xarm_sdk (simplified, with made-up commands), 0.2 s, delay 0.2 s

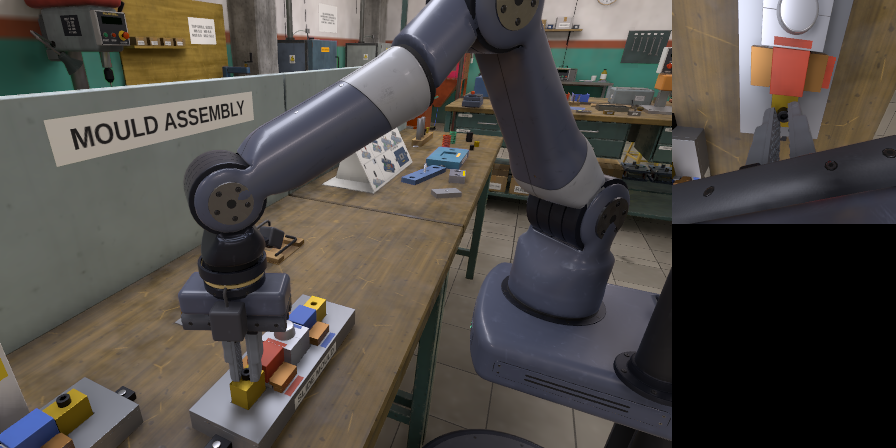R 400 414 73, -1 0 -100, -91 -41 1, 12. Base. Camera 147 692 423, 40 -82 -41, -90 -44 1
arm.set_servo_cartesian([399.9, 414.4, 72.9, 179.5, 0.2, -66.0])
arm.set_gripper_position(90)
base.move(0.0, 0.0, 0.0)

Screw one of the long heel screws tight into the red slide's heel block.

arm.set_servo_cartesian([400.8, 414.1, 73.3, 180.1, -0.1, -114.5])
arm.set_gripper_position(54)
base.move(0.1, 0.1, 0.0)
